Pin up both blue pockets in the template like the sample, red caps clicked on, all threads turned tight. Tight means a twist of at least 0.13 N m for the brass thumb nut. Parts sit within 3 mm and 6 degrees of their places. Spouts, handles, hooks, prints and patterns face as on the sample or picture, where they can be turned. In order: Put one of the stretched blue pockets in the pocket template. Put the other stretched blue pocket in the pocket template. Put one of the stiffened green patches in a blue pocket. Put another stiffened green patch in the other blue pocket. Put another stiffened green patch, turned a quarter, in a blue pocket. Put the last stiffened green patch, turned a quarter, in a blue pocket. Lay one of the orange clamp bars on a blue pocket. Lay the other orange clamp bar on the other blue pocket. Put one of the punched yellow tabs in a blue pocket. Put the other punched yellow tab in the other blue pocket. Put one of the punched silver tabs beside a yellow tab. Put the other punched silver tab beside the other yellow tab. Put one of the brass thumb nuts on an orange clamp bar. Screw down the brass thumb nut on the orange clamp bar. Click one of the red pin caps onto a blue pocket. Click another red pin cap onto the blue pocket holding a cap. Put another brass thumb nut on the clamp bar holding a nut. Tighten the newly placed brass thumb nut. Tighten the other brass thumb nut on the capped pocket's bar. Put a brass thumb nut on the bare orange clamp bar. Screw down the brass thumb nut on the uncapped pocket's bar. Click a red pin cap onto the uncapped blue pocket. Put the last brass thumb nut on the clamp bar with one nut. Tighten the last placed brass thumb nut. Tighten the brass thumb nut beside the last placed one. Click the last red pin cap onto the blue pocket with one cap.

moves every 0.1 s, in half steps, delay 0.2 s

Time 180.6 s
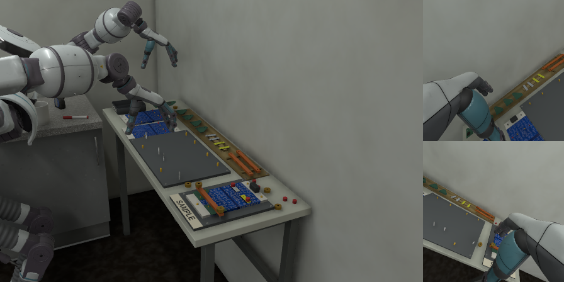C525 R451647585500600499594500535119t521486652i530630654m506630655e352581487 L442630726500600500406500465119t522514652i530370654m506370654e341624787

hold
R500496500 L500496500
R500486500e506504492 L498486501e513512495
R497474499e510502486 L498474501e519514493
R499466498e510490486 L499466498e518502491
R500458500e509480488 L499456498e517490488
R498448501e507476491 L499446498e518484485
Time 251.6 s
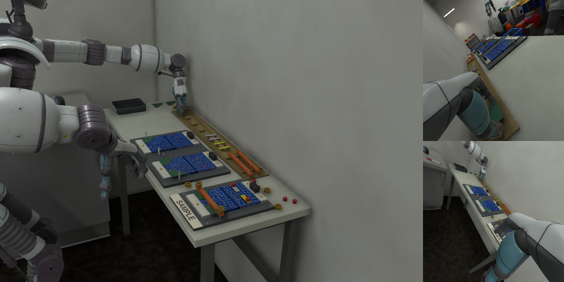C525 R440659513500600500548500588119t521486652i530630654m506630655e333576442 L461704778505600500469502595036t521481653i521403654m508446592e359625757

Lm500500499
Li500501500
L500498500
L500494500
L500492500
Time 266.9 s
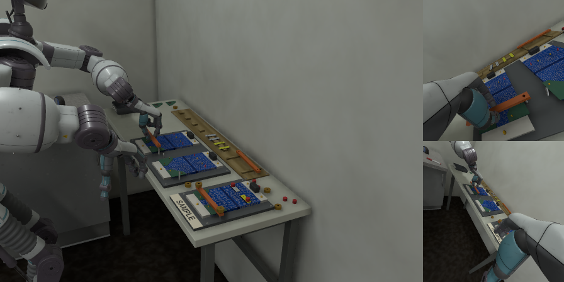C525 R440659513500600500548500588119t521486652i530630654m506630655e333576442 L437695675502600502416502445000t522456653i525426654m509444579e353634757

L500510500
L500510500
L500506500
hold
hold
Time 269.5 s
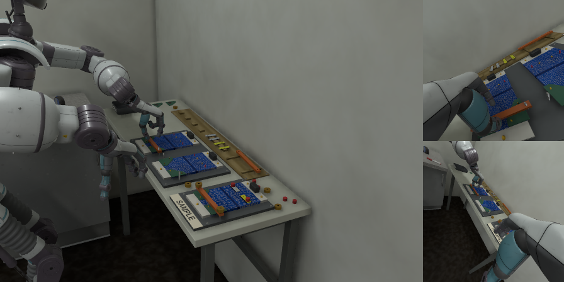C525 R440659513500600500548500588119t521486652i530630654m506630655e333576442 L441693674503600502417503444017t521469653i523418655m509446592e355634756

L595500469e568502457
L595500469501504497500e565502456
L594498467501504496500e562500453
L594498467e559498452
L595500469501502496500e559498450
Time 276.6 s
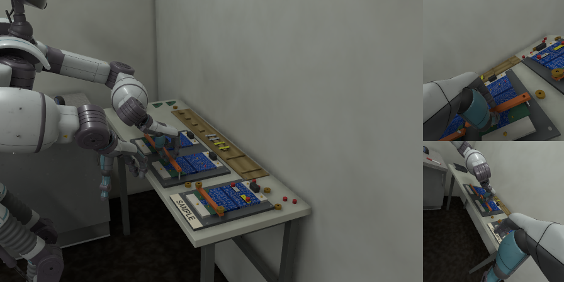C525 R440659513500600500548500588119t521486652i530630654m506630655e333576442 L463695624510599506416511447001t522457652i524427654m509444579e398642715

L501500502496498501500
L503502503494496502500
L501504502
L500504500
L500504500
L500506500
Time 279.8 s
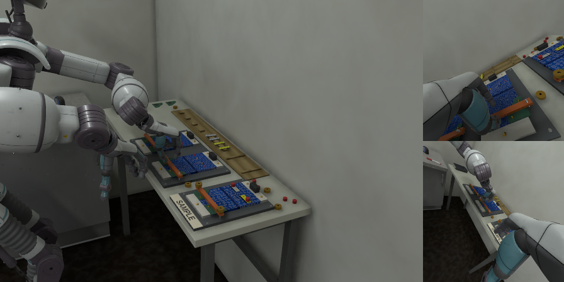C525 R440659513500600500548500588119t521486652i530630654m506630655e333576442 L463694624509600503417509446013t521466653i523420654m509445581e398642716

Lm500500506
Lt500501500
hold
Lt500506502i499493501
Lt500519503i498478502
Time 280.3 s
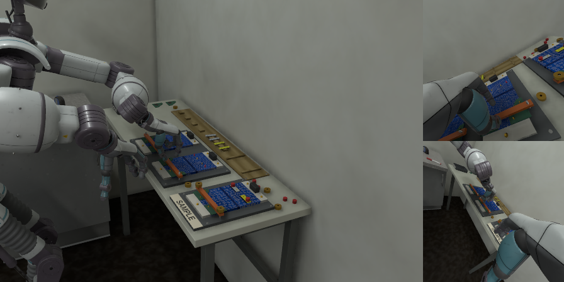C525 R440659513500600500548500588119t521486652i530630654m506630655e333576442 L463693624509600503417509445014t521466653i523417655m509446591e398642716

Lt500535501i498465500m499500501
Lt500537498i499466497
Lt500528496i500476495m500500501
Lt500515497
hold
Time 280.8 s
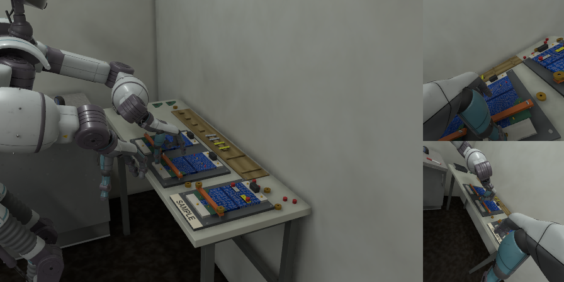C525 R440659513500600500548500588119t521486652i530630654m506630655e333576442 L463693624509600503417509445071t521504654i521379655m508446592e398642716

hold
hold
L506500504500504500500t500493501i500511502
L512500511500510500500t500489501i500515502
L519500519500516500500t500488501i500515502
L523502524500520500500t500490500i500512500
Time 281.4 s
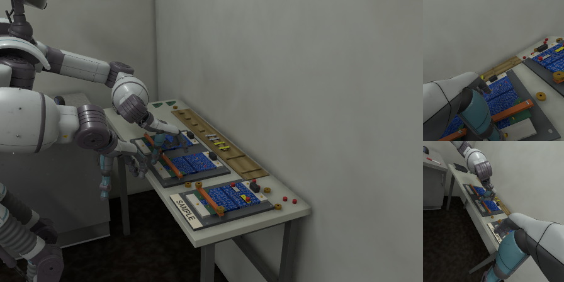C525 R440659513500600500548500588119t521486652i530630654m506630655e333576442 L464693625509600503416509446082t521512652i521374653m509446593e398642716

L529502528500524500500t500490500i500511500e482474538
L532500531501526502500t500490500i500511494e480470541
L534500530501528502500t500490499i501510489e479474541
L534502530498528501500t501490493i503509484e478478540
L537500532498528501500t502489486i503508487
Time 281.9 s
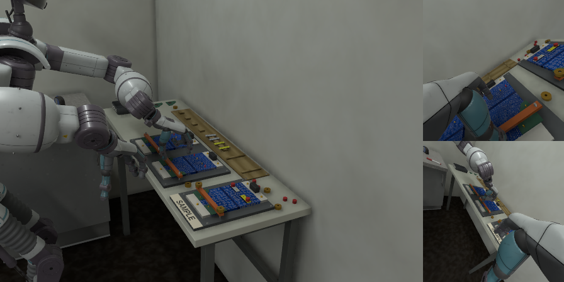C525 R440659513500600500548500588119t521486652i530630654m506630655e333576442 L470693631508600503407509464052t521494653i521397653m509446593e394636725

L535500532500528500500t502490482i502509492
L535500532500528500500t501493487i501509497
L534502530500530500500t500493493i501510499e480476528
L534502530498528501500t500492498i501505500e483474525
L534502530499528503500t500491499i500505500
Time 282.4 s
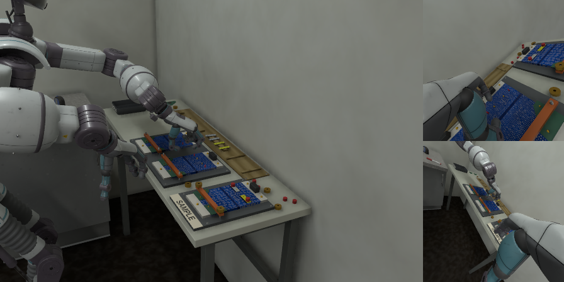C525 R440659513500600500548500588119t521486652i530630654m506630655e333576442 L479693639508600501401508489027t524477635i525413635m509446593e389630733

L535504532501528502500t500493500
L537502532500528500500t500497500i500500501
L534500530498528501500t501501499i501503499m500500499
L534500530498528501500t500502500i500501500m499500500e499472509
L535502532500528500500t500498500
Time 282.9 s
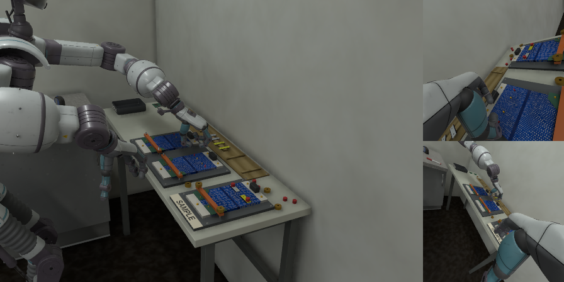C525 R440659513500600500548500588119t521486652i530630654m506630655e333576442 L489694647506600500401506516013t524466633i526420635m509446593e386624738

L535502532501528502500t500496501m500500501
L534502530501528502500t500496500i500499500
L536500530500528500500t500498499i500503499m500500499
L534500530500528500500t500499500i500499500m500499500
L534500530501528502500i500501500m501500500e512494487
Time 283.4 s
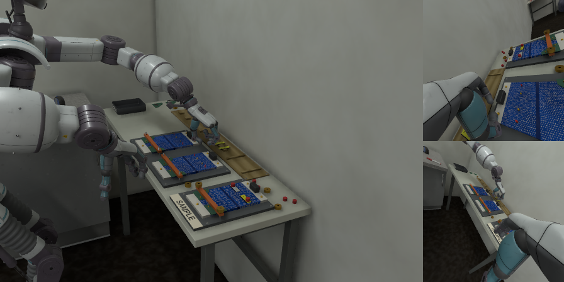C525 R440659513500600500548500588119t521486652i530630654m506630655e333576442 L498695656505600499409504541010t524464633i526421635m508446593e387617739

L534502530501528502500i500499500m500500501e516504484
L536500530500528500500e515516482
L533506529501528502500i500499500e519528474
L533500529501528502500e520526472
L528502526500528500500e522522471
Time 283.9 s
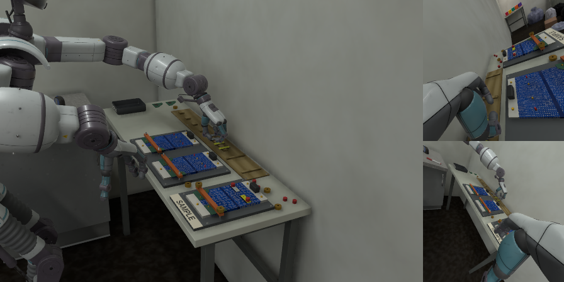C525 R440659513500600500548500588119t521486652i530630654m506630655e333576442 L507695664503600499423503563009t524463633i526422635m508446593e390618735

L524504519500528500500e523522469
L517498513502526499500e521516469
L509502507503522501500
L514508514503514501500
L521516518
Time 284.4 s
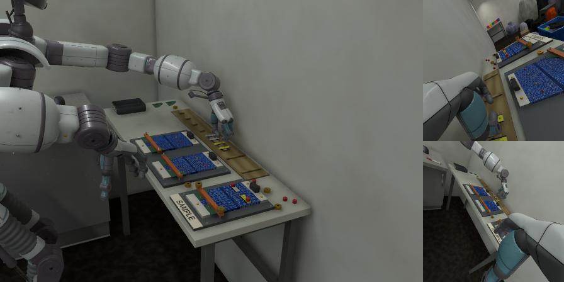C525 R440659513500600500548500588119t521486652i530630654m506630655e333576442 L514695670502600498442503581010t524463633i526421635m508446593e396624727

L519528517
L512534509500500500500
L504534505
L503524501
L500512500
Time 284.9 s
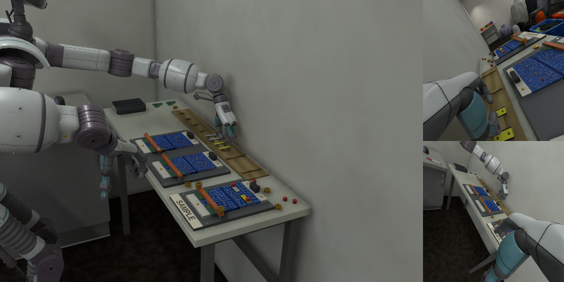C525 R440659513500600500548500588119t521486652i530630654m506630655e333576442 L518701674501600498447502585010t524463633i526421635m508446593e399629721

L500506500
hold
hold
L499510498
L499520498e501504497
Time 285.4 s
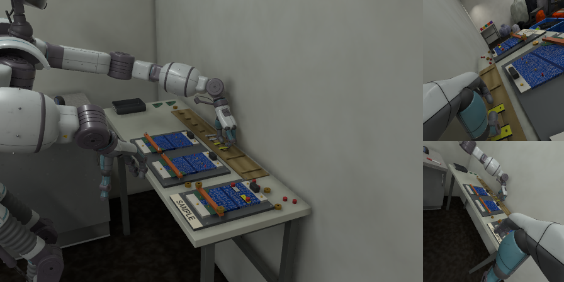C525 R440659513500600500548500588119t521486652i530630654m506630655e333576442 L518704674502600499447502585010t524463633i526421635m508446593e400630720

L499522498e501506496
L503512501e499502496
L500506500
hold
hold
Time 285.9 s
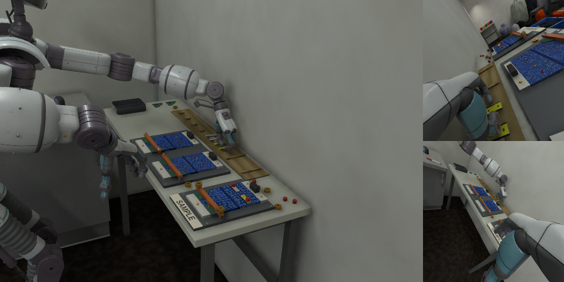C525 R440659513500600500548500588119t521486652i530630654m506630655e333576442 L518708674502600499447502585009t524463633i526421635m508446593e400632719

Lt500498500i500501500
Lt500495500i500500501
Lt500498499i500502499m500500499
Lt500499499m500501496
Li500502499
Lt500499500i500503500m500500496
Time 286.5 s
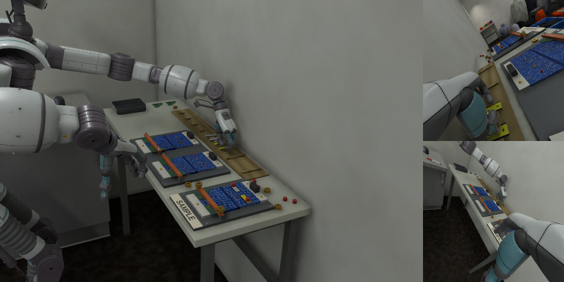C525 R440659513500600500548500588119t521486652i530630654m506630655e333576442 L518708674502600499447502585006t524460633i526421635m508446593e400632719

L501500502m500500496
Lm500500496
L501500502t500499500i500503499m500500496
Lt500498500
L500498500m500499497
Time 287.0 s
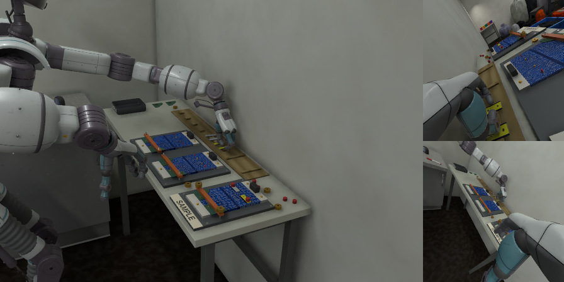C525 R440659513500600500548500588119t521486652i530630654m506630655e333576442 L518708674502600499447502585004t524459632i526424635m508446586e400632719

Li500502500
hold
Lt500498499
hold
L500496500i500502500
